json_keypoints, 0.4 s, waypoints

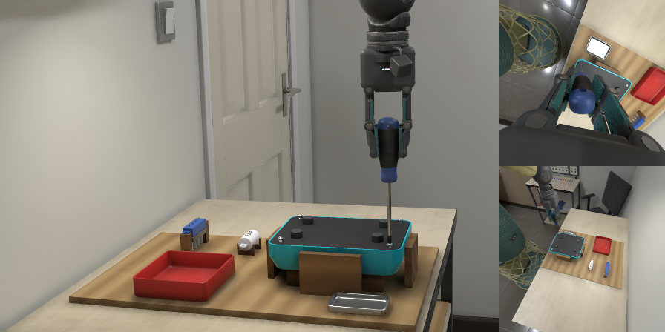R 504 110 1107, 0 1 -100, 100 7 0, 30. Base. Camera 394 1362 1339, 25 -95 -20, -97 -25 -4
{"arm": {"points": [504.7, 109.4, 1226.9, 479.4, 108.6, 1106.9, 529.4, 112.2, 1106.8]}, "base": [0.0, 0.0, 0.000]}

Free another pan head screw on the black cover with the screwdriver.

{"arm": {"points": [503.4, 112.1, 1225.8, 495.4, 106.8, 1105.7, 512.5, 117.8, 1105.8]}, "base": [0.0, 0.1, 0.000]}
